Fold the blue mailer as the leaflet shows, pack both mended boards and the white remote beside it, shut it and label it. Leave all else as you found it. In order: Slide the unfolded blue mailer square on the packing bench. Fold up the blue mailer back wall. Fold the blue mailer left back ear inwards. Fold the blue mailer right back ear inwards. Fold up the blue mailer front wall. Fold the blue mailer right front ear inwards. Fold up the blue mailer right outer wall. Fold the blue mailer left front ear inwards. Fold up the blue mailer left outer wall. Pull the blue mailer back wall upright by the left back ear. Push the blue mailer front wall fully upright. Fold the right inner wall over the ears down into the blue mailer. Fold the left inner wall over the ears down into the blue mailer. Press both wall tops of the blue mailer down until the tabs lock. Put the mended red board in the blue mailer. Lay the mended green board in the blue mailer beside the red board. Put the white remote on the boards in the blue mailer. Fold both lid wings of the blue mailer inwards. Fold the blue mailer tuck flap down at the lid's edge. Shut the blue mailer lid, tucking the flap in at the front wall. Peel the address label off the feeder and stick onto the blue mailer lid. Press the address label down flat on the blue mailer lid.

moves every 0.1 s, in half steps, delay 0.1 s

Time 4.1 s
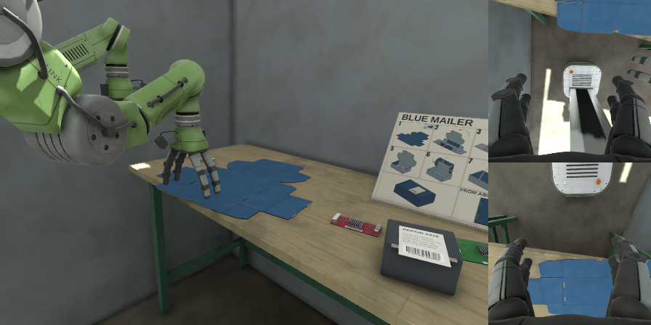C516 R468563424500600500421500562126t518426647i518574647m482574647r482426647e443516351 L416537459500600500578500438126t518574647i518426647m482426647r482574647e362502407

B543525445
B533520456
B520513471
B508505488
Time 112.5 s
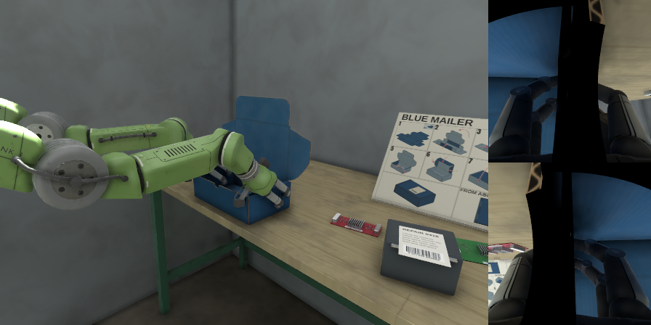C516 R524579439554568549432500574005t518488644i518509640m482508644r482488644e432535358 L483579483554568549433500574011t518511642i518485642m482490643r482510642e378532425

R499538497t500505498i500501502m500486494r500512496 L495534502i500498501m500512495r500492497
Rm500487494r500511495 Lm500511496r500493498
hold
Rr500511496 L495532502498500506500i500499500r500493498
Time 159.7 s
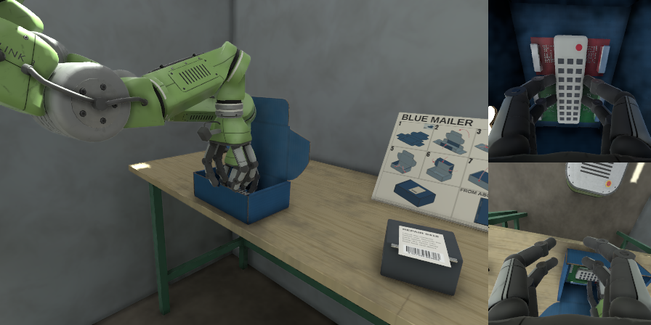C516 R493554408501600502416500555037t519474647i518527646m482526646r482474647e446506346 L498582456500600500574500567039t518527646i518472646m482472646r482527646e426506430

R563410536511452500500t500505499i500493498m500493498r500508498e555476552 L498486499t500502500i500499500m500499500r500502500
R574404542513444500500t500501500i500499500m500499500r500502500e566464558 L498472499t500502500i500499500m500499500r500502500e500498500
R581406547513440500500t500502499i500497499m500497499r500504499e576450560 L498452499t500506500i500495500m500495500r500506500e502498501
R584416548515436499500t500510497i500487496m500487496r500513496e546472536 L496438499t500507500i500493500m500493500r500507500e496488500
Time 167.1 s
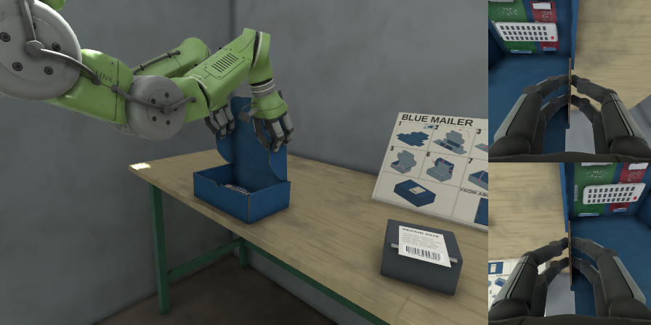C516 R521541440531591528435499576000t518494646i518506645m482507646r482495646e459511364 L483541481531591529431501572000t518506646i518494646m482494646r482506646e400509426

R454548457541500453500 L453548461543502454500
R461554462541500451500 L457554465545502453500
R469560467541500451500 L465560474545500453500
R474562471541500451500 L470562478543500454500
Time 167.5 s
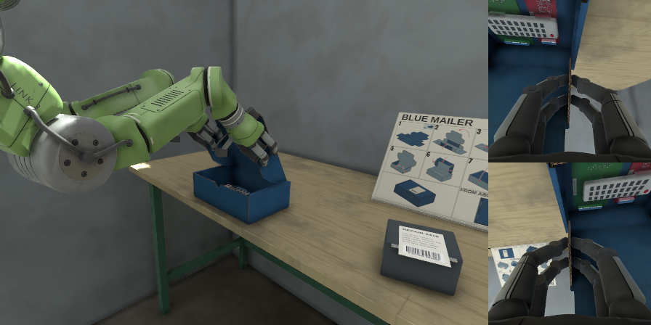C516 R513549433557567548438497578000t518494646i518506645m482507646r482495646e439523338 L476549474555566551430503571000t518506646i518494646m482494646r482506645e373523411

R479558477537500458500i500464474r500537473 L475558482536500460500i500538472r500465474
R480552484530498464500 L482552485530502466500
R488534491519498477500 L489534490519502477500
R492516497 L495516496
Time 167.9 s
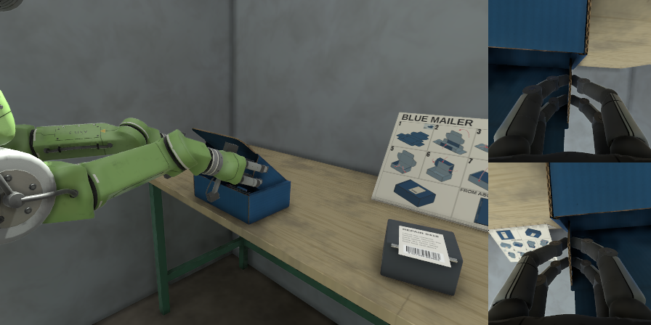C516 R509559429572533562436496577000t518494646i518506645m482507646r482495646e431529322 L471559471569533564431504572000t518506646i518494646m482493646r482505645e356529405

R498502499 L498504499
hold
Rt500523486i500468479m500465476r500533477 Lt500476485i500533477m500534476r500469479
Rt500510495i500485493m500484492r500515492 Lt500489495i500515492m500516492r500486493
Rt500499500i500500501m500500501r500500501 Lt500501500i500500501m500500501r500500501
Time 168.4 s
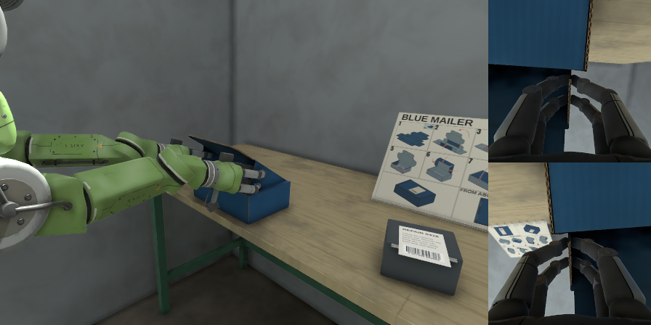C516 R508561428572528563435495576000t518494646i518507645m482507646r482495646e431530320 L471561470571528565431504573000t518506646i518494646m482493646r482506645e355530404

Rt500499500i500501500m500501500r500499500 Lt500501500i500499500m500499500r500501500
Rt500499500i500502500m500501500r500499500 L500500500t500501500i500499500m500499500r500501500
Rt500499499i500502499m500502499r500499499 Lt500501499i500498499m500498499r500501499
Rt500497499i500505499m500505499r500496499 Lt500503499i500495499m500496499r500503499
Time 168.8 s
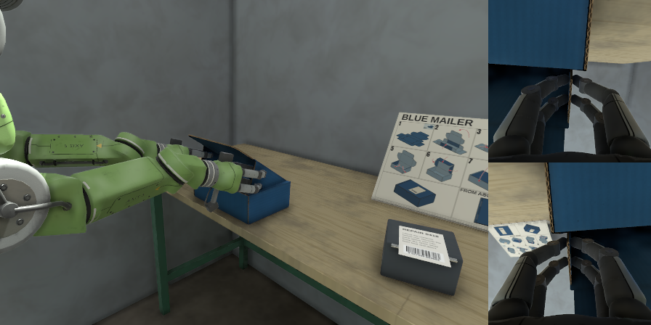C516 R508561428572528563435495576002t518491646i518508646m482509647r482492647e431530320 L471561470571528565431504573001t518509647i518492646m482491647r482509646e355530404

Rt500489499i500511500m500511499r500488499 Lt500510499i500489500m500489499r500511499
Rt500482500i500516501m500515500r500480499 Lt500513500i500488501m500489500r500514500
Rt500479500i500519501m500518500r500480500 Lr500510501
Rt500482501i500520501m500518501r500481501 Lt500504501
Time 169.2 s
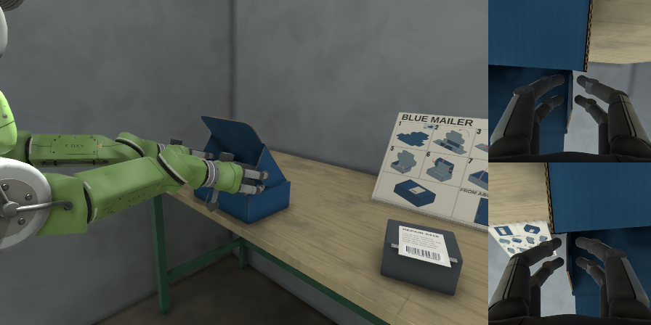C516 R509561429572528563435495576027t518477646i518520646m482520646r482479646e431530320 L471561470571528565431504573022t518520646i518482646m482482646r482519646e355530404

Rt500488500i500515500m500515500r500486500 Lt500499500
hold
Rt500498500r500496500
hold
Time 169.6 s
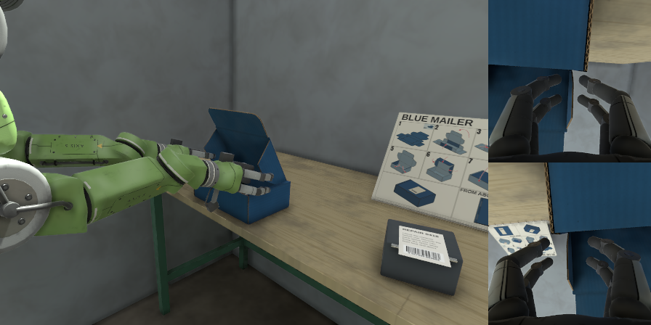C516 R509561428572528563435495576059t518462646i518537647m482537647r482463646e431530320 L471561470571528565431504573026t518521646i518479647m482479646r482521647e355530404

hold
R497498497 L497498497
R485494488 L485494488
R471488474 L471488474
R466484464500502500500 L462482465502500501500
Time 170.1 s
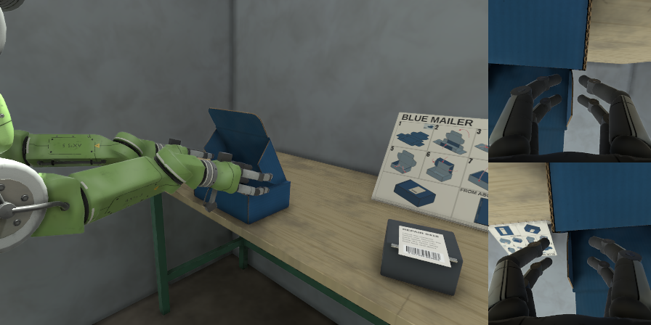C516 R507560427572528563435496576060t518462646i518538646m482538646r482462647e430529319 L469561469571528565431504573026t518521646i518479647m482479646r482521647e354529404

R472482460499504502500 L460480459503502503500
R498482454493512508500 L469470457508512518500
R528482448486520514500 L486458457517522536500
R552484451482524521500 L497446456521532553500
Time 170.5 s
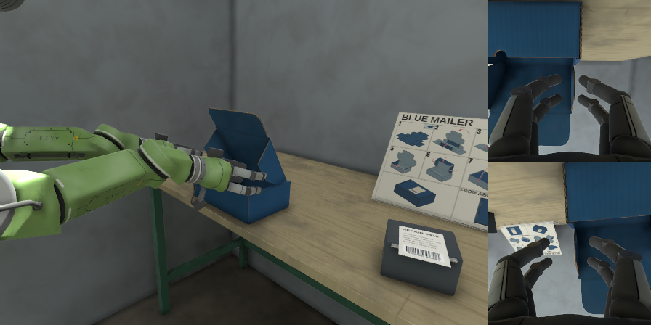C516 R504557418575533558440496580060t518462646i518538646m482538646r482462647e428527312 L462555460571532562436495576026t518521646i518479647m482479646r482521647e344526404

R568486459478522526500 L503440452526536563500
R580488487476510530500e512508577 L509436448527542565500
R584494520479494535500 L518434447529542566500
R594498552480482542500 L537430447530544564500
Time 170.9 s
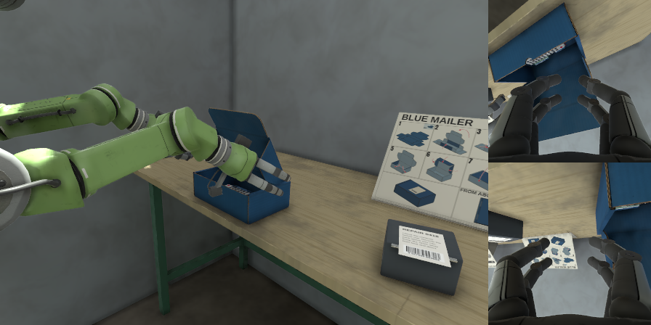C516 R518555412572554543450499586060t518462646i518538646m482538646r482462647e427525320 L463543449568552551468459585026t518521646i518479647m482479646r482521647e343519406

R601504572480474548500e562500581 L558426447530546562500e618500522
R597508585485470552500 L577426447530546558500
R584516591490468556500 L589426450527544553500
R564518592497468554500 L582432456524540545500
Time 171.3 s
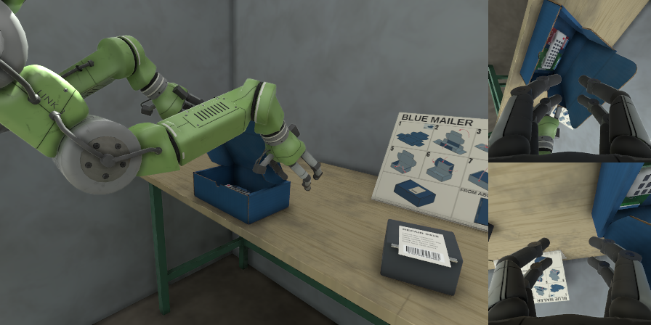C516 R538557427541579546436489576060t518462646i518538646m482538646r482462647e449523346 L475529438557569544518437575026t518521646i518479647m482479646r482521647e364517410

R541528586501472549500 L567440463520534537500
R528526581505476544500 L550452469517528530500
R515522568505482534500 L532464478512518519500
R510518555505486527500 L521476484506512513500
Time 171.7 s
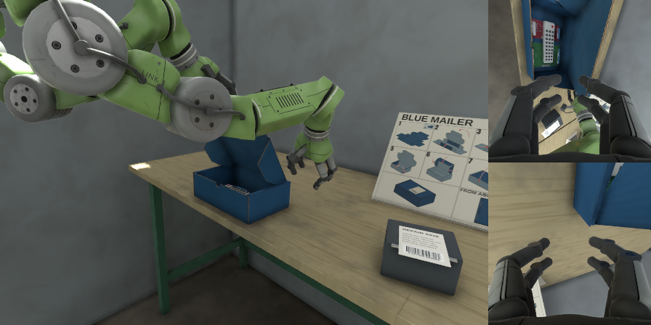C516 R546563445503586551430465562060t518462646i518538646m482538646r482462647e479510366 L489518431548577542550436558026t518521646i518479647m482479646r482521647e390510409

R506520547504488525500 L517482489505510510500
R495528543503490520500 L511486493504508508500
R477540540501494513500
R460546532500496506500 L498498499
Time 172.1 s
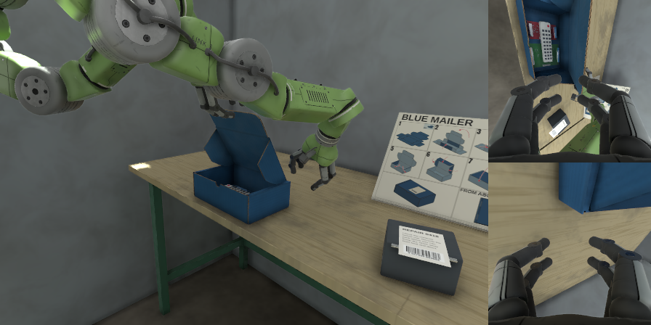C516 R547568455484584552432453555060t518462646i518538646m482538646r482462647e495495377 L492515429546578542558438553026t518521646i518479647m482479646r482521647e397506408

R457542523
R465528513500500500500
R480512503 L496498499
hold
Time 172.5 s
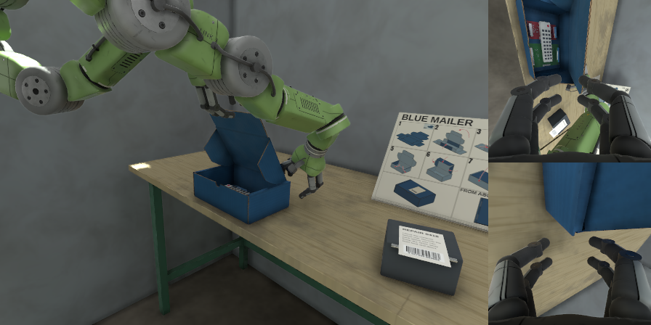C516 R540576459482583552432451555060t518462646i518538646m482538646r482462647e495494382 L492515429546578542558438553026t518521646i518479647m482479646r482521647e397506408

hold
hold
hold
hold
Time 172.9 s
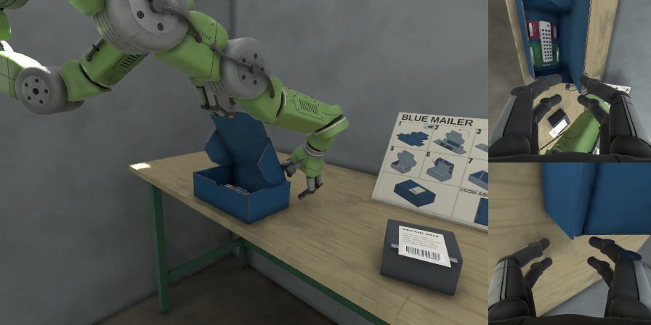C516 R540576459482583552432451555060t518462646i518538646m482538646r482462647e495494382 L492515429546578542558438553026t518521646i518479647m482479646r482521647e397506408

R496496500 L495498502
hold
R496496499
hold
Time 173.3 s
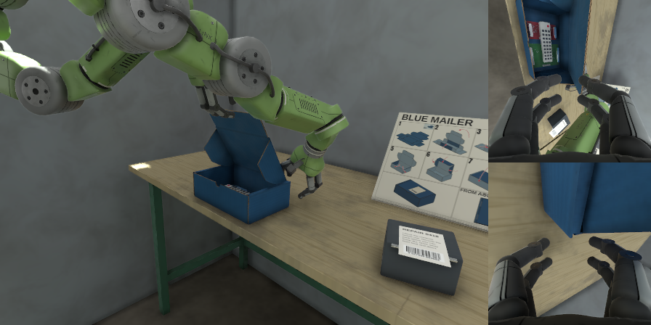C516 R540576459482583552432451555060t518462646i518538646m482538646r482462647e495494382 L492515429546578542558438553026t518521646i518479647m482479646r482521647e397506408

hold
R492498493 L507494509497500503500t500498500i500504500m500503500r500497500
R485500488 L519490518493500508500t500496500i500505500m500504500r500495500
R482502485 L527488525490500509500m500504500
R484502486 L528490528490500509500t500498500i500504499m500503499r500496499
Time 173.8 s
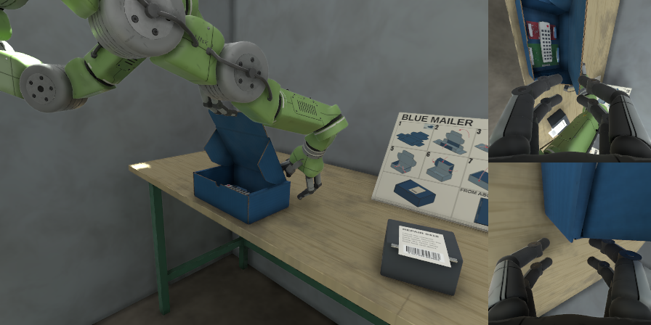C516 R539576458482584552432451555060t518462646i518538646m482538646r482462647e493497380 L494514431544581540560441554022t518519646i518482647m482481646r482519647e401504409

R489500490500502500500 L523502524493500508500t500491497i500515494m500514495r500485495
L516516519t500499500i500503499m500502499r500497499
L512528515t500493497i500510496m500510496r500490496
L512530513t500503502i500492503m500494503r500507503
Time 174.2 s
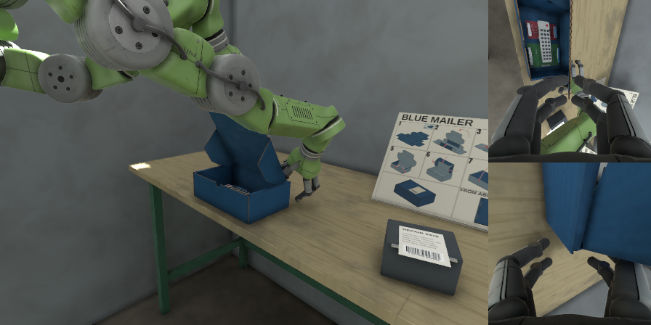C516 R537577456483584552432452555060t518462646i518538646m482538646r482462647e490501377 L499515436539585536563447557005t518513645i518492644m482490644r482509644e408500411

L512532513
L510528512i500491503
L505516508
Lr500501500
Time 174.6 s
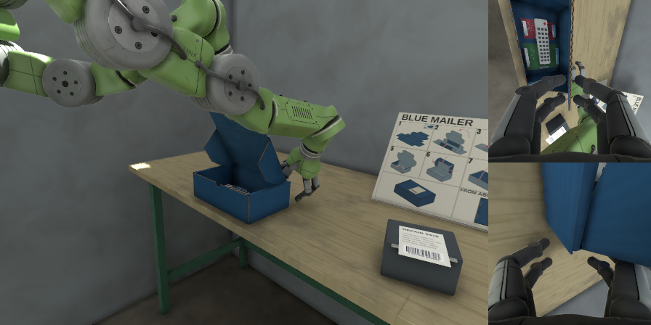C516 R537577456483584552432452555060t518462646i518538646m482538646r482462647e490501378 L502522439539585536563447557014t518515646i518485646m482485646r482515647e409502412

hold
hold
hold
Lt500497500i500502500m500503500r500497500
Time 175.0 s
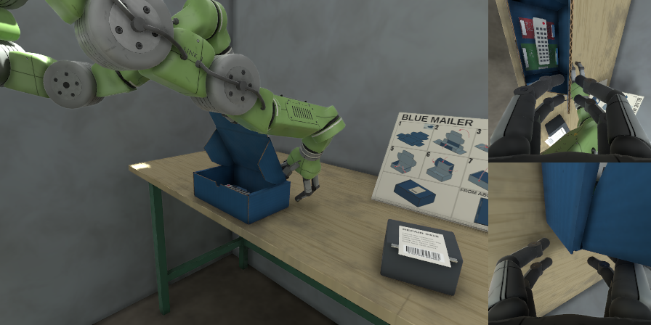C516 R537577456483584552432451555060t518462646i518538646m482538646r482462647e490501378 L503522439539585536563447557016t518516647i518484646m482485647r482516647e409503412

L498500499t500495500i500505500m500505500r500495500
Lt500495500
Lt500495500i500505500m500505500r500495500
Lt500495500i500505500m500505500r500495500
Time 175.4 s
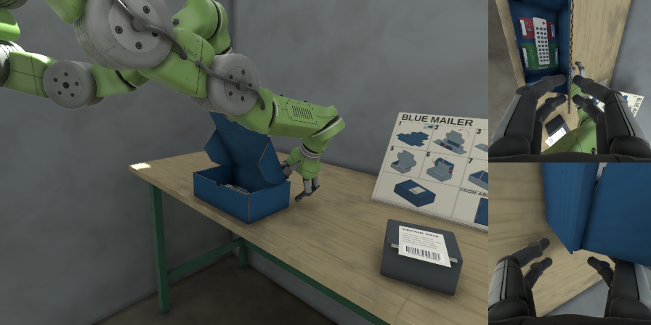C516 R537577456483584552432451555060t518462646i518538646m482538646r482462647e490501378 L503523439539585536563447557009t518511647i518487647m482488647r482512647e409503412

Lt500495500i500505500m500505500r500495500
Lt500495500i500505500m500505500r500495500
Lt500500499i500502500m500500499r500496500
L496502499501500498500t500493496i500510495m500511495r500490495
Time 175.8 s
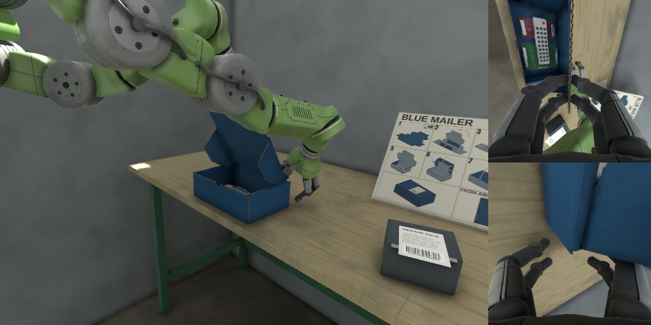C516 R537577456483584552432451555060t518462646i518538646m482538646r482462647e490501378 L503522439539585536563447557000t518507648i518491647m482491648r482508647e409503412

L488510491512498485500t500486492i500519490m500520489r500481489
L480520484526498471500t500481490i500525485m500527485r500475484
L474528478535500464500
L472532477538500461500i500523487m500525486r500476486
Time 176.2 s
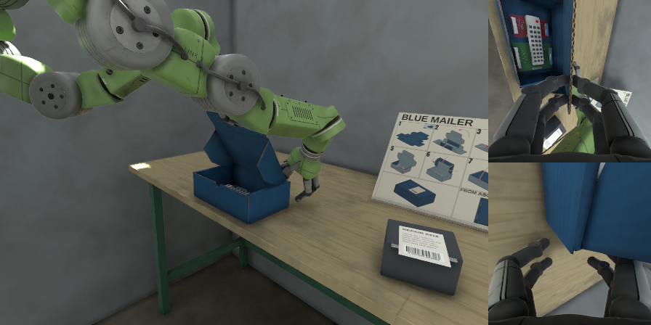C516 R537577456483584552432451555060t518462646i518538646m482538646r482462647e490501378 L501525437549574545554433551000t518506646i518493646m482493646r482506646e402508410

L473536480538500461500
L477540481535500464500
L480544484531500467500
L483548487528500470500
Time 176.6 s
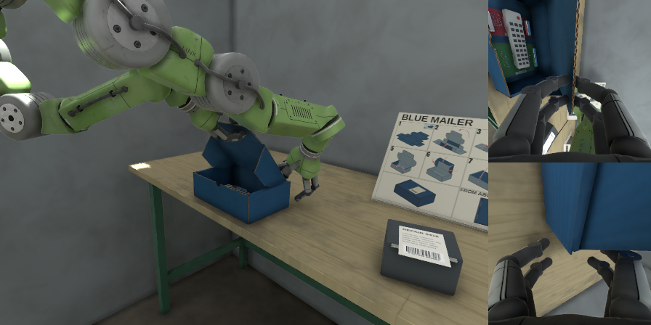C516 R537577456483584552432451555060t518462646i518538646m482538646r482462647e490501378 L496530433565546561534411531000t518507646i518494645m482494645r482507646e384519408

L486550491528500472500
L489554494526500471500i500521489m500523488
Ri500501500 L494558498525500473500i500522488m500524487
L497560501524500475500
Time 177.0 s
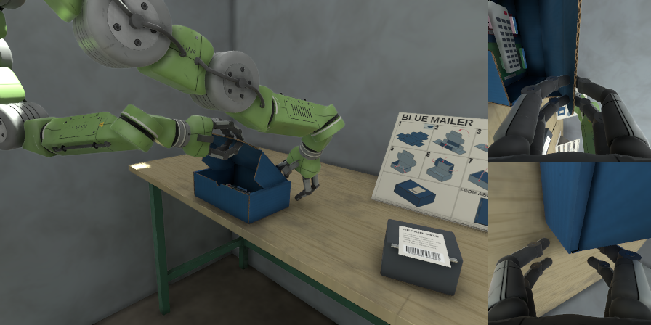C516 R537576456483583553433451556059t518462646i518537646m482538646r482462647e490500378 L493538430572519567514402513000t518507646i518494645m482494645r482507646e375525410

L502560507524500475500
Ri500503500 L505558508524500475500
R495504496 L505552508524500475500i500524487m500525486
L505544508521502478500
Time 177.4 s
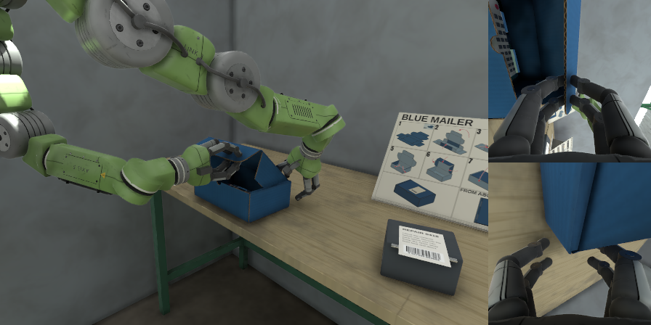C516 R537576457483584552433451556060t518462646i518538646m482538646r482462647e490500378 L493548430573494569496400495000t518506646i518493646m482493646r482506645e376529409

L504528506511502487500t500484492i500526484m500527484
hold
hold
L502506505499500502500
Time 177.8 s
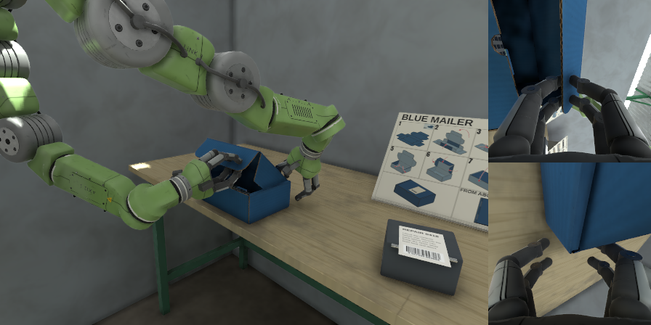C516 R537576456483583552433451556060t518462646i518538646m482538646r482462647e490500378 L493551430572481567486402487000t518506646i518492647m482492647r482506646e381531408

hold
Ri500501501 Li500527483m500528483r500477487
L500502504497500503500t500488494i500521488m500522488r500482491
L500490504493500506500t500496499i500508497m500508497r500494498
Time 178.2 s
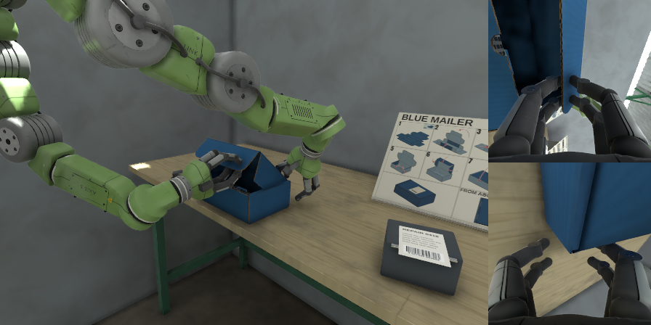C516 R537576456483583552433451556061t518462646i518539647m482538646r482462647e490500378 L493551430572481567486402487000t518506646i518492647m482492647r482507646e381531408

Ri500499500 L500474504490500511500t500501500i500499500m500499500r500501500
Ri500499500 L500464504489500513500t500501500i500499500m500499500
L499460502489500513500t500502500i500498500m500498500r500502500
L499458502487500512500t500502500i500498500m500498500r500502500
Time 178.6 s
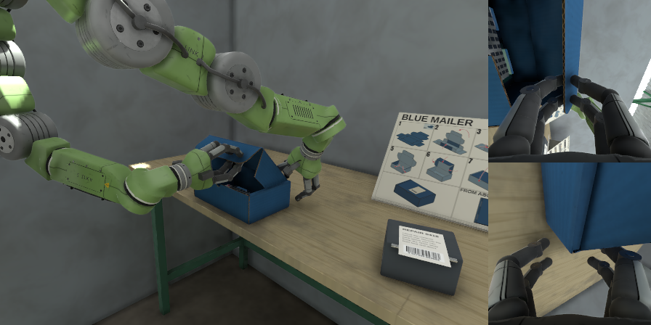C516 R537577456483583552433451556061t518462646i518539647m482538646r482462647e490500378 L494546431573490568493400493002t518508646i518490647m482490647r482508646e377530409

Ri500498499 L497454501486498516500t500506500i500494500m500494500r500506500
L491444495476498525500t500513500i500490499m500489499r500514500
L483432487465498536500t500518500i500485499m500485499r500518500
Ri500498500 L484424486461500541500t500519501i500482500m500482500r500519501
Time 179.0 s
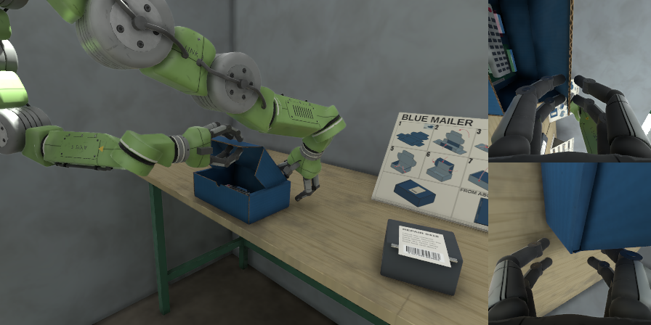C516 R537577456482583552433451555061t518462646i518539646m482538646r482462647e490500378 L493537430572511568508401508017t518517646i518484647m482484647r482516646e374527410

L492424493458500544500t500518500i500481500m500481500r500519501
L513424511459500542500t500517500i500481500m500481500r500518500
L533424527461500541500t500517500i500481500m500481500r500519500
L549426541460500545500t500518500i500481500m500481500r500519500
